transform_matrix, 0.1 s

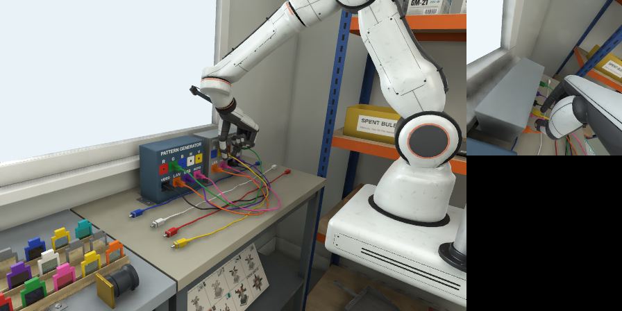R 621 -39 112, 15 -2 -99, -14 -99 0, 8, tips 21 45 177, 22 87 178, 9 62 106, -14 57 92, -31 57 82. Base. Camera 6 783 427, 56 -77 -30, -79 -60 6
matrix: 0.979 -0.139 0.148 0.621 -0.137 -0.990 -0.023 -0.039 0.150 0.002 -0.989 0.112; gripper: 0.008; thumb: 0.021 0.045 0.177; index: 0.022 0.087 0.178; middle: 0.009 0.062 0.106; ring: -0.014 0.057 0.092; little: -0.031 0.057 0.082
base: 0.000 0.000 0.000

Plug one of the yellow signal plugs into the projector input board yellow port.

matrix: 0.979 -0.139 0.149 0.621 -0.137 -0.990 -0.023 -0.039 0.150 0.002 -0.989 0.112; gripper: 0.006; thumb: 0.021 0.047 0.177; index: 0.022 0.086 0.178; ring: -0.014 0.057 0.094; little: -0.030 0.056 0.084
